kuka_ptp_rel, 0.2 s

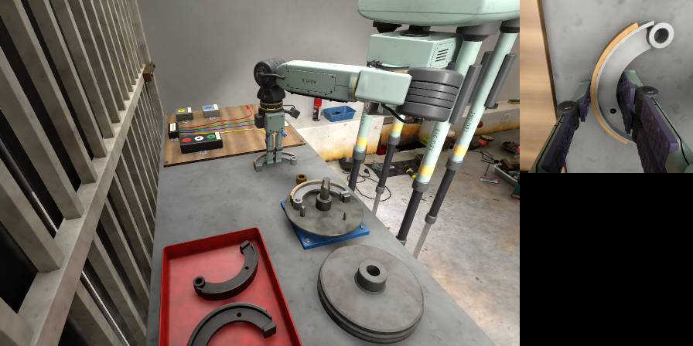R joints -50 108 80 122 69 88 123, 605 -100 10, 0 0 -100, 28 96 0, 31. Torso joints 578. Base. Camera 1025 495 427, -44 -70 -55, -83 55 -3

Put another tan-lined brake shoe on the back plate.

PTP_REL {A1 -0.16, A2 1.02, A3 -2.15, A4 -1.04, A5 -1.98, A6 1.52, A7 0.47}
GRIP(1.3)
